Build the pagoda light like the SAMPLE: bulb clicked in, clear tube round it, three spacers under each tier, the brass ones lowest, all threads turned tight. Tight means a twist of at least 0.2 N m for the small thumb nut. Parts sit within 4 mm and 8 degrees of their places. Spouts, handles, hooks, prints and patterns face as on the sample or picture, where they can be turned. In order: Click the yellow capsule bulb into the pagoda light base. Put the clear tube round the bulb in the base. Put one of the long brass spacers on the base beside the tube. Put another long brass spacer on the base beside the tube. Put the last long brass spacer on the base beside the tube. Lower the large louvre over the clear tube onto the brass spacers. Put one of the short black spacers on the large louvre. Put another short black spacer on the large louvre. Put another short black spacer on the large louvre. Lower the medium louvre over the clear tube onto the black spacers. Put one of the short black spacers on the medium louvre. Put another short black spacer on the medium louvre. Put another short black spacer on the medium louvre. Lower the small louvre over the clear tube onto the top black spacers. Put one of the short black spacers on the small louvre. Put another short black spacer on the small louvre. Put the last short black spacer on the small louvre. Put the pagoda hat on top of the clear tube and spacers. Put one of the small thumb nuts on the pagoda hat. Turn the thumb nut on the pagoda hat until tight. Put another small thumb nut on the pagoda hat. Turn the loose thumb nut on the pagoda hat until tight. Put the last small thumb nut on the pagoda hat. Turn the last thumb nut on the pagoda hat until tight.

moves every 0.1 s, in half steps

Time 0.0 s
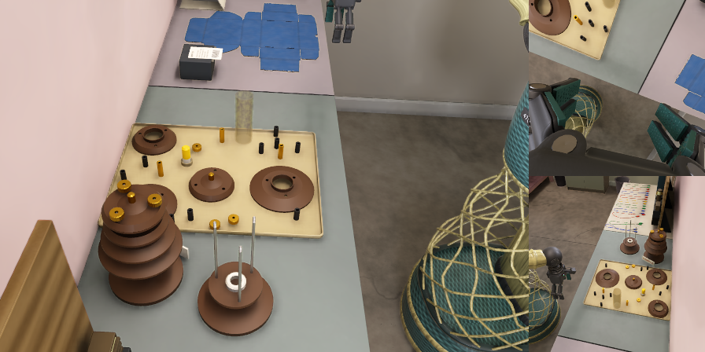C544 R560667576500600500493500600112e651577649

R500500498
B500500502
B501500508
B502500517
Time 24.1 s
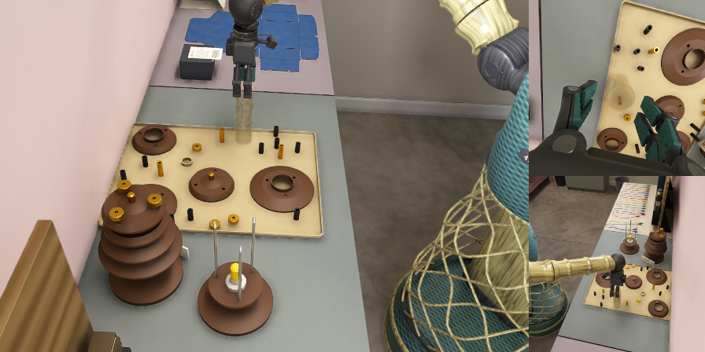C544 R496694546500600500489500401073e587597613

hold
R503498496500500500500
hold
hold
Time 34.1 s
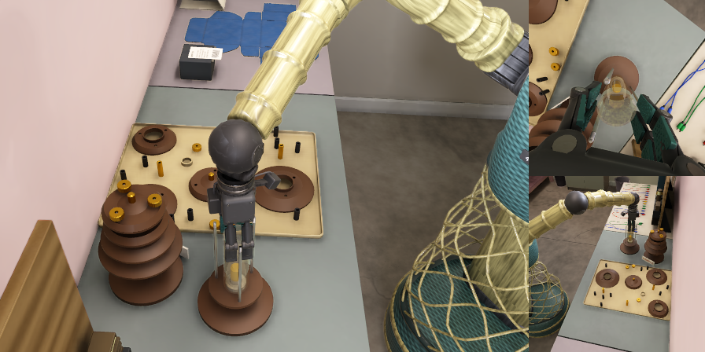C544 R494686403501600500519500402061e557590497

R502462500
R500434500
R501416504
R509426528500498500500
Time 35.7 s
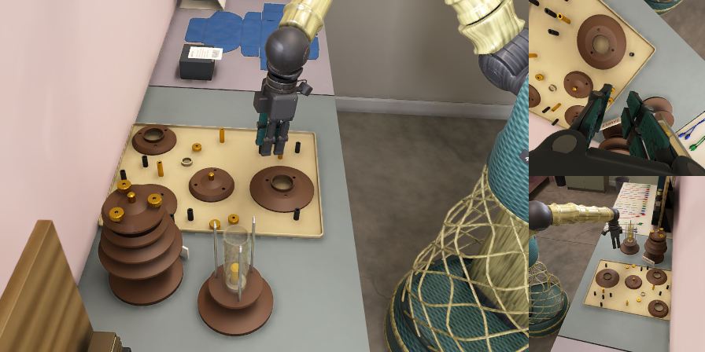C544 R512680469490599496530499405028e573570560

R528536601499494504500e527516597
R528538599501496504500e530520591
R528540599501496506500e534522590
R529542597499494506500
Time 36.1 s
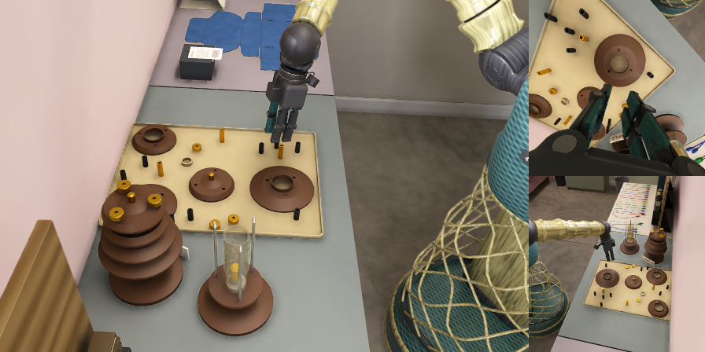C544 R518689490486599494534499406028e580574582

R527544595499494504500
R525550594499496504500
R523556592499496504500e535540582
R524562588501496504500e531544575
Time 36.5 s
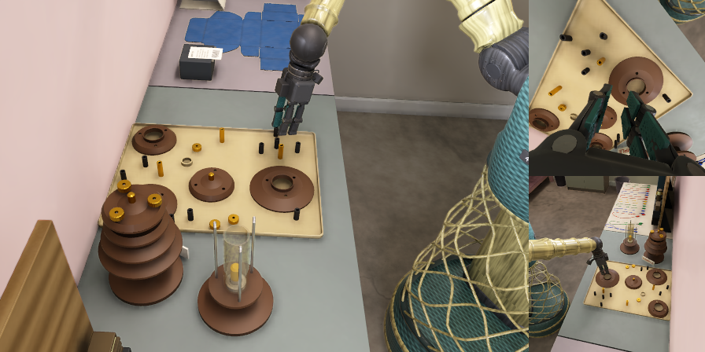C544 R524701510483598492538499407028e588582602

R523568582501496504500
R519576571501496504500
R516578556e505492497
R510562532500498502500e490460457
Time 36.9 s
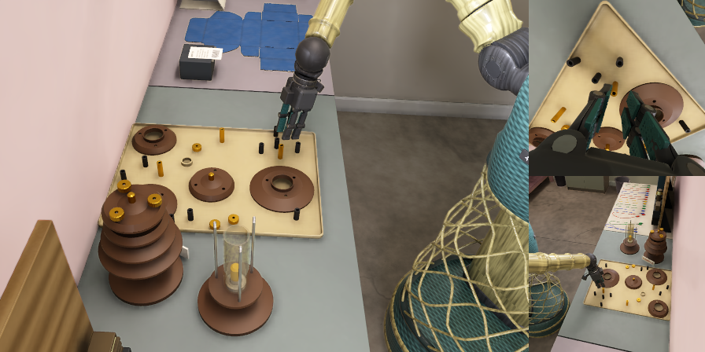C544 R528717525481598491540499409028e591588610

R504538511e482456446
R502518500502500500500e486474465
R502506500
hold
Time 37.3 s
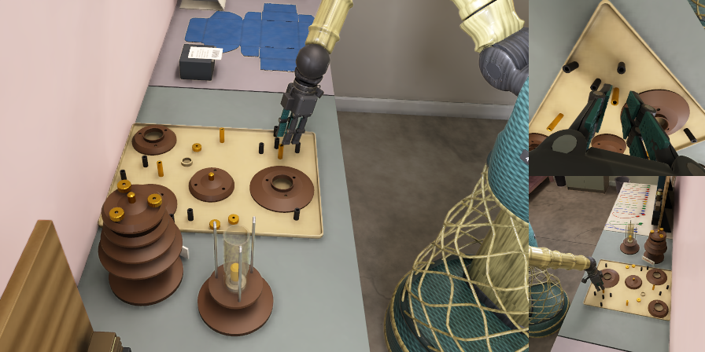C544 R528721525480598491541500409028e589582603

R500500500
hold
hold
R500506500
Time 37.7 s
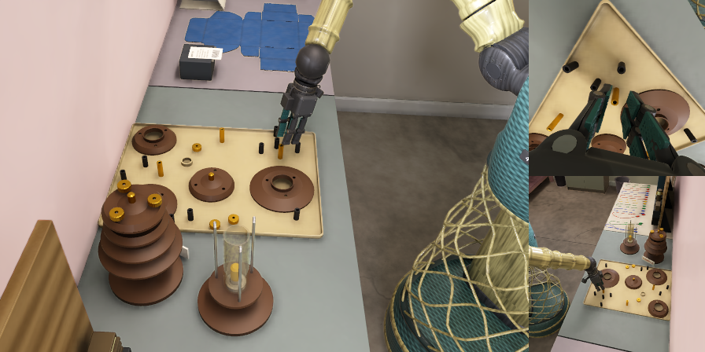C544 R528721525480598491541500409028e589582603

R498516500
R496528497
R498536498
R500530500e482518499
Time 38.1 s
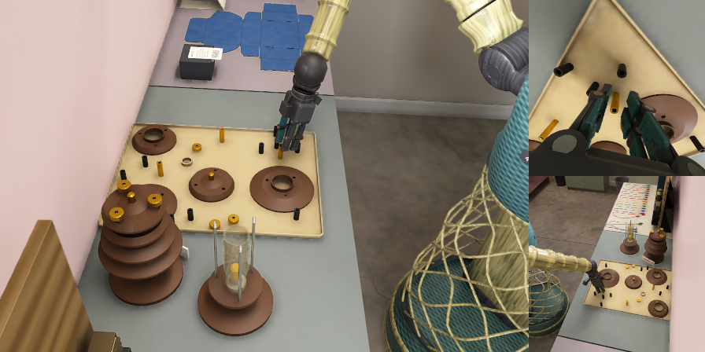C544 R528728525481598491541500409028e585584601

R500518500500500500493
R502508498
R500502498
R500500498
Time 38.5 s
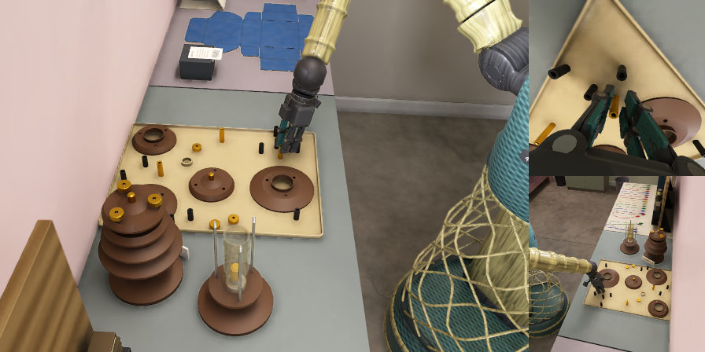C544 R528730525481598491541500409021e583586601

R500500500500500502488
hold
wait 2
R502500498500500500495
hold
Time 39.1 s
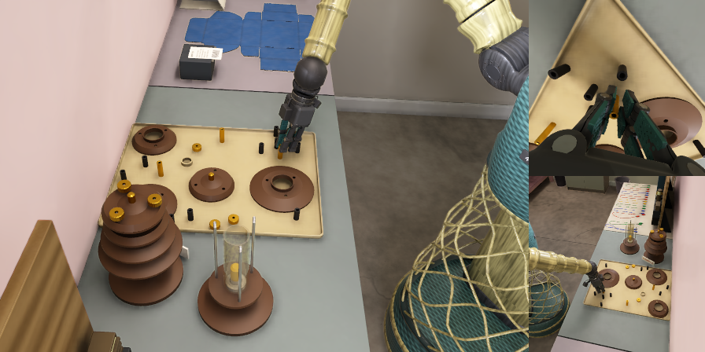C544 R528730525480598491541500409014e583586601

hold
hold
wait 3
R500484500
R500466498
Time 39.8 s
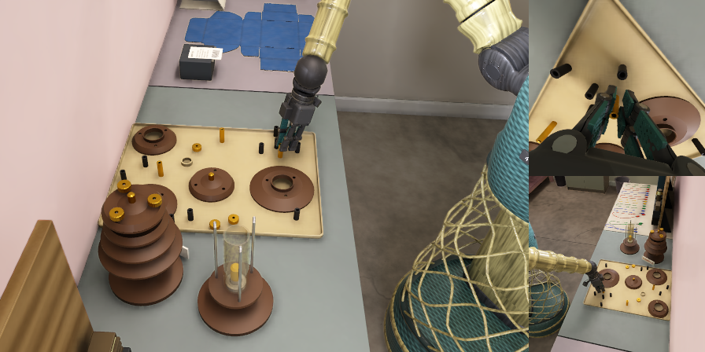C544 R527728525480598491541500409014e584585601

R498438487e531474508
R497416475500498500500e535472509
R494408458500494498500e527468497
R490412443500494498500e513472484
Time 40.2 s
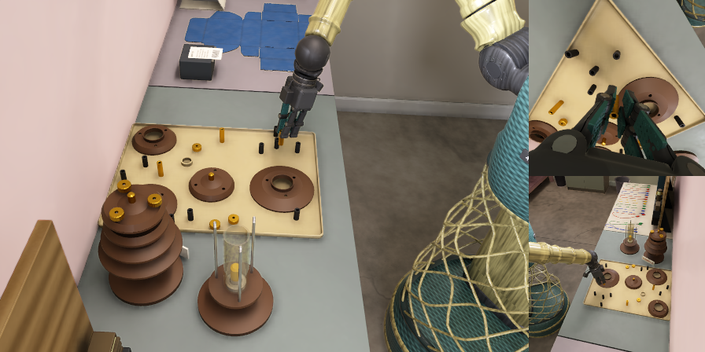C544 R526710519481598490543500410014e590579601

R487420430500494500500e501476474
R486428424500494500500e492478466
R485432418498492500500
R484436413498492500500
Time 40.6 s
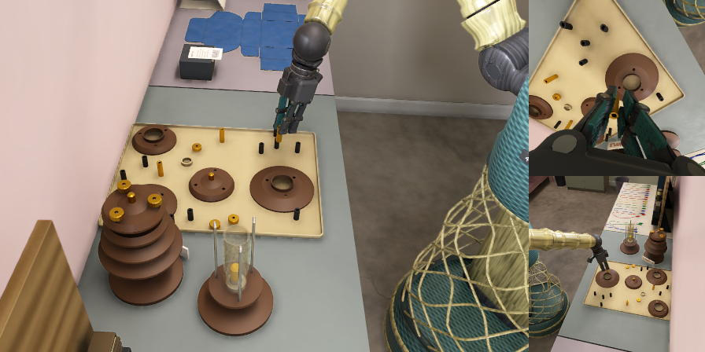C544 R523694502481598490548500412014e589574594

R484440412500492500500
R484444410500492502500
R485448408498492502500
R483450407498492500500
